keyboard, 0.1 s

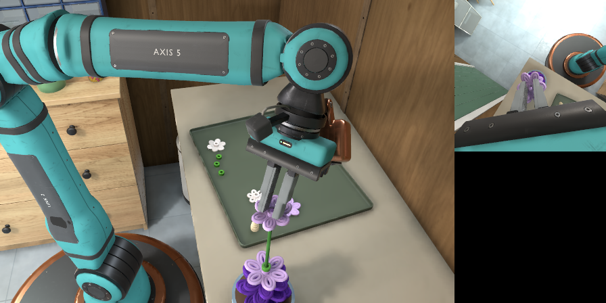R 64 467 391, -23 91 -35, -82 1 57, 13. Camera 785, 0 67 74, 100 1 0

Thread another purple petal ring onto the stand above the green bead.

> f6 w1 x1
